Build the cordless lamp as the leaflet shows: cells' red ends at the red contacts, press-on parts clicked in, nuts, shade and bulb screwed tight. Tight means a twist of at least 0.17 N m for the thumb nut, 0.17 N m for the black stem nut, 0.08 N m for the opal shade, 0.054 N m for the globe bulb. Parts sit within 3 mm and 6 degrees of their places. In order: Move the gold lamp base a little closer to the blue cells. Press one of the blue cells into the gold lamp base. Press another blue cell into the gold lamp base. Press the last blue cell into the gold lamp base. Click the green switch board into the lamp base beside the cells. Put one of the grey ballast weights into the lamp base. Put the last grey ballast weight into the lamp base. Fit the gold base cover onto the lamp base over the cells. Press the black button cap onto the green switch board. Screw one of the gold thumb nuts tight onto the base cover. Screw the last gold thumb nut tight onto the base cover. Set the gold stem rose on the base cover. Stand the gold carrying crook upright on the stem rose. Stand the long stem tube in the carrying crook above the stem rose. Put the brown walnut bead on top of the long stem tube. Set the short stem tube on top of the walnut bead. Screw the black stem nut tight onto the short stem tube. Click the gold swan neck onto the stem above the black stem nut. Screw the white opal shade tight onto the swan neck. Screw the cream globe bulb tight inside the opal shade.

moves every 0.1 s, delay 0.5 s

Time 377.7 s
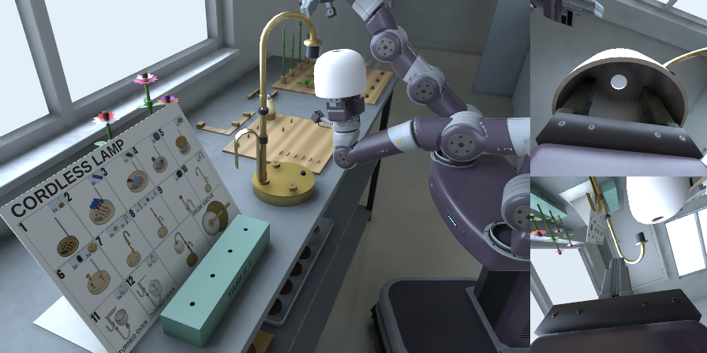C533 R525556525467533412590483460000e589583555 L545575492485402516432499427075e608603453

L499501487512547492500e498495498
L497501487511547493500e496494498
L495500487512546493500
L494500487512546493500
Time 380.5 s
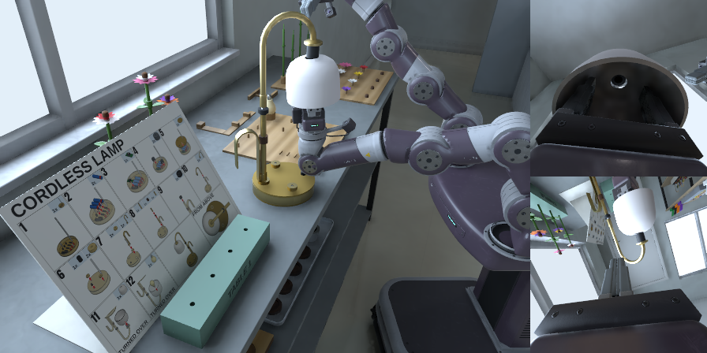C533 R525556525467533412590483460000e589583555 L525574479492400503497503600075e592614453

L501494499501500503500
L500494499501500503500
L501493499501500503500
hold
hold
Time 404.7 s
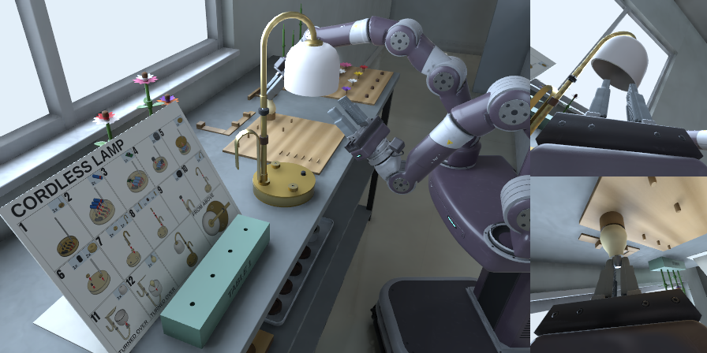C533 R501631574433571476534500406012e598579554 L540594474432432526563463568030e621581442

R515470460473496493500e499502502 L488514530500532479500e484488496
R518478451466496492500 L488514530500534478500
R518481448463495491500 L489513530500534478500
R518480448463494491500 L491513529499532478500
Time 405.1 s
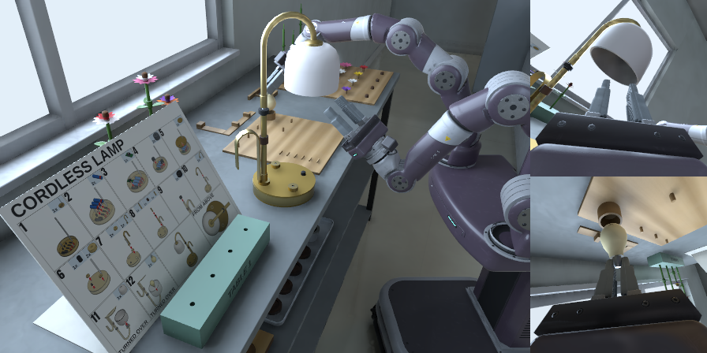C533 R501624573434570474534497406012e599578554 L538596478430439537569456558030e619578442

R519479449463495491500 L493512526499529480500
R519479452464495491500 L494509521499525484500
R517480457468495492500 L495504517499517490500
R514483463472496493500 L496500514500508495500
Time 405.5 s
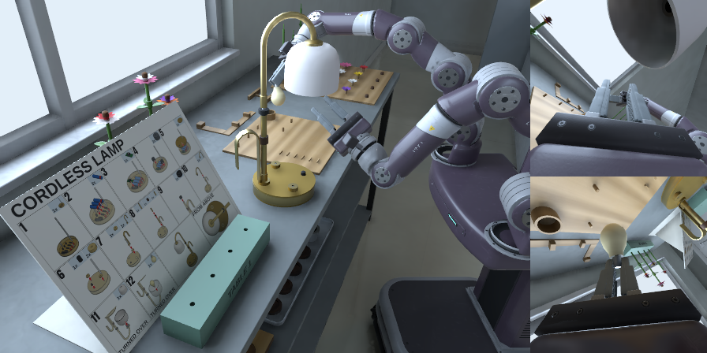C533 R508612552444556439535449421012e600577553 L531602493444462573570431517030e610574441

R511486473479497495500 L499498508500503498500
R508491482486498497500
R504495491493499499500
R502498497
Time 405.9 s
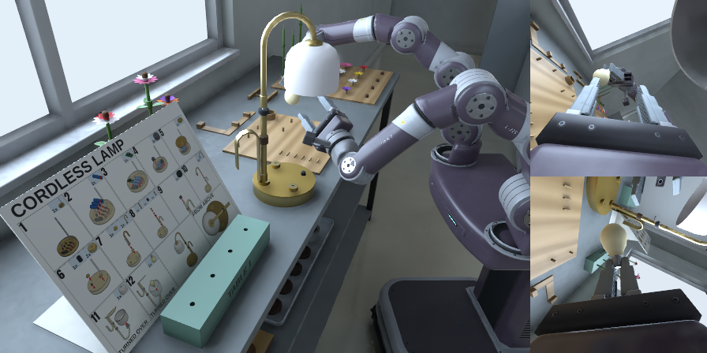C533 R514605534453528416531416455012e601576551 L528607503465473590555416497062e602577441

R501499499
hold
L501498499501500499500
L501498501503502492500
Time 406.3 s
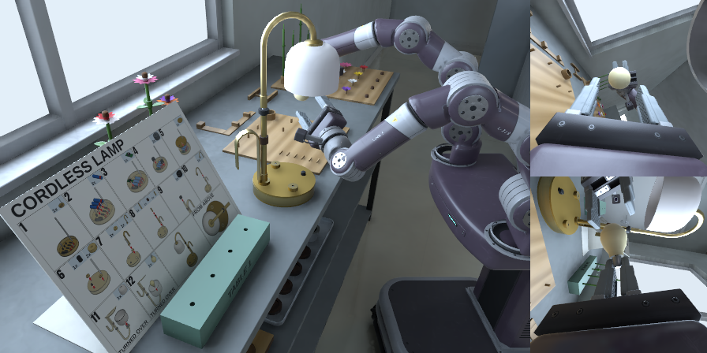C533 R518600524458506410526405481012e602576548 L528606506468475591552415494062e599578442

L500497502506505484500
L500497503508506479500
L500497504509506476500
L500496504509507475500
L500496504509507475500
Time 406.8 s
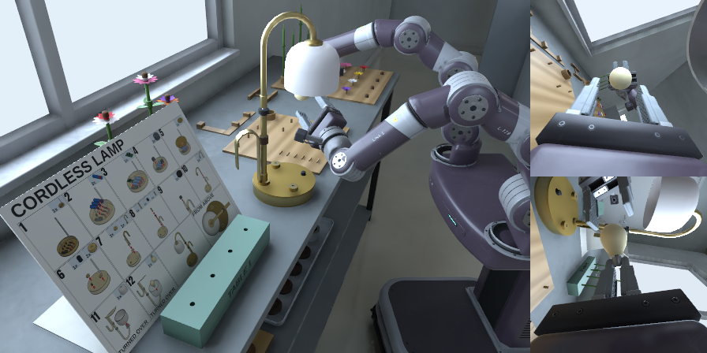C533 R518600524458506410526405481012e602576548 L527606506468474591551414494062e599578442

L500497504509507475500
L500497504509507475500
L500497503509507474500
L500496503509507475500
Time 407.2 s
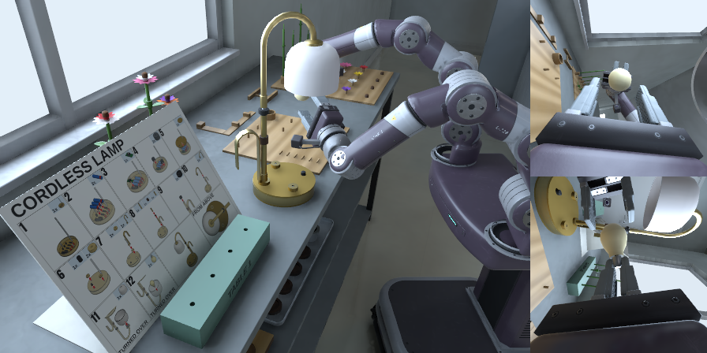C533 R518600524458506410526405481012e602576548 L527605508468474591518404479062e598578443

L500496504509507475500
L499497505509507475500
L498495508508506478500
L497494512507505481500
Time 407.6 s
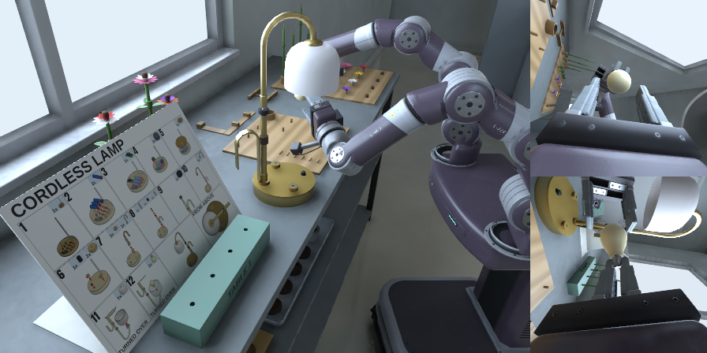C533 R518600524458506410526405481012e602576548 L527604510468474591483407467062e598577444

L495493517504503489500
L494494519501501496500
L495494517
L496495512500500501479
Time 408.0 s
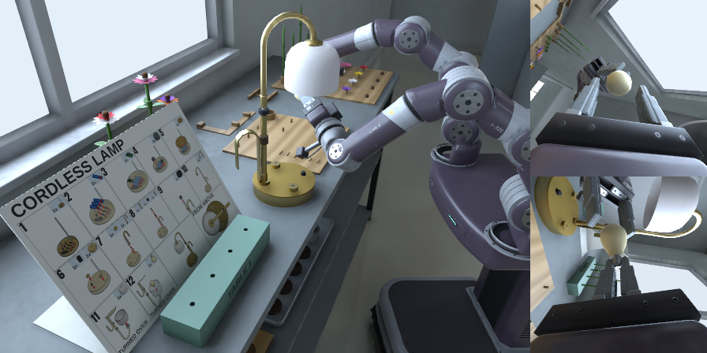C533 R518600524458506410526405481012e602576548 L526603512468474591442430459062e597577446

L499497506
L501498501500499500500
hold
hold
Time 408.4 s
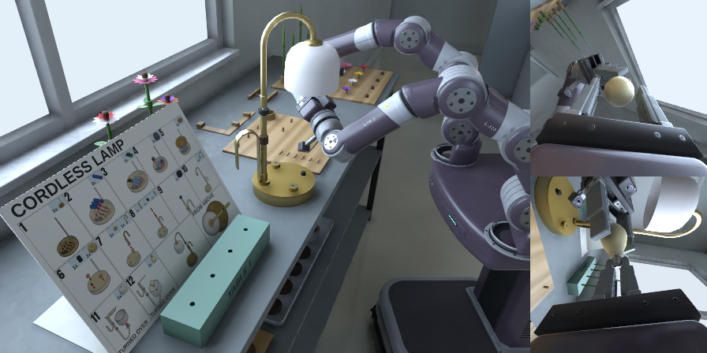C533 R518600524458506410526405481012e602576548 L523601519468474591431441459062e596577448

L500499500500500500495
hold
hold
hold
